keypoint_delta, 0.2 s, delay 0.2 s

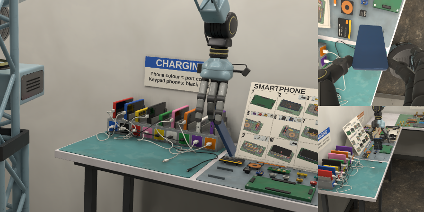R 194 294 1405, 0 100 -1, -31 -1 -95, 73, tips 0 -51 175, 30 95 177, 0 46 177, -30 94 177. Camera 495, 1 20 98, 100 -5 0

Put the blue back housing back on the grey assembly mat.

R514500493515500477470501534t500506500i500500500m500489499r500501500
